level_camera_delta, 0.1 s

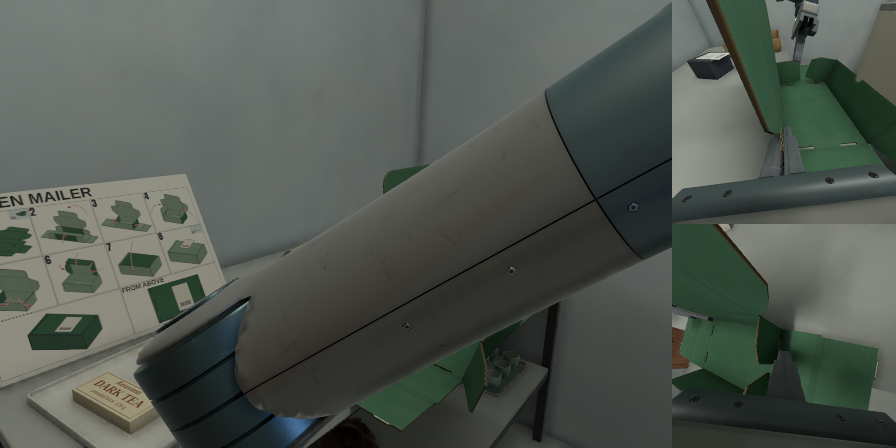R 302 369 905, -52 83 -18, 51 47 72, 0. L 91 365 749, 57 53 62, 75 -4 -66, 3. Base. Camera 1161, 0 24 97, 100 -1 0

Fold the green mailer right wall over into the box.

R551490516484498499500 L500501500500500501497 B500500500
